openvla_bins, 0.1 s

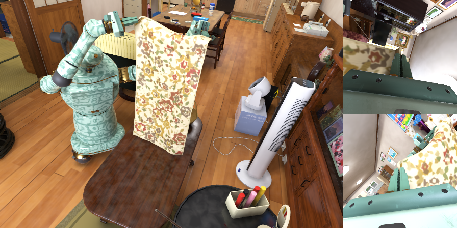R -181 -470 1029, 93 -31 20, 34 93 -16, 3. L 168 -371 987, 12 54 -84, 21 -84 -51, 4. Camera 1598, 9 -78 -62

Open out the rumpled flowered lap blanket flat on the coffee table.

122 142 121 121 127 136 0 122 142 120 131 130 126 0
